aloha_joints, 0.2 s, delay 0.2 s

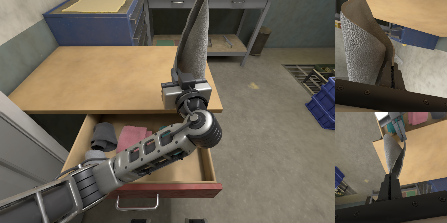R joints 136 14 -111 70 118 -92 52, 507 -82 1177, 28 -7 -96, 5 100 -6, 3. L joints 31 -4 -64 105 -56 -91 59, 484 -23 980, 98 21 -6, -21 98 1, 3. Torso joints 358. Base. Head 0 49. Camera 118 0 1229, 66 0 -75, 0 -100 0
[0.548, -0.074, -1.109, 1.834, -0.974, -1.584, 1.036, 0.03, 2.369, 0.253, -1.932, 1.227, 2.065, -1.599, 0.906, 0.02, 0.358, 0.000, 0.000, 0.000, -0.001, 0.851]

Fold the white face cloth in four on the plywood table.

[0.539, 0.111, -1.020, 2.076, -0.643, -1.413, 0.913, 0.00, 2.373, 0.360, -1.916, 1.353, 2.023, -1.542, 0.700, 0.00, 0.359, 0.000, 0.000, 0.000, -0.003, 0.853]
